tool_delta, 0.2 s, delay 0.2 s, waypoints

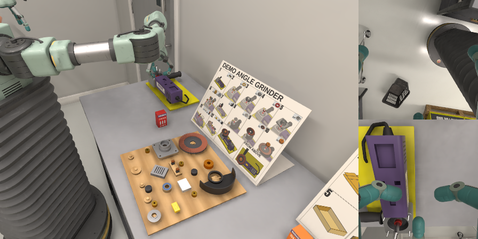R -102 507 1008, -2 100 3, -100 -2 2, 48, tips 0 -32 133, 28 16 133, -28 16 133. L -786 325 1147, 0 100 0, 95 0 -32, 142, tips 0 82 147, 71 -41 147, -71 -41 147. Base. Camera 663, 0 61 79, 100 0 0

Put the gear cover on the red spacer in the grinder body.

R610487497499500500499t500500500i500500500m500500500 L500500500500500500500 B500500500
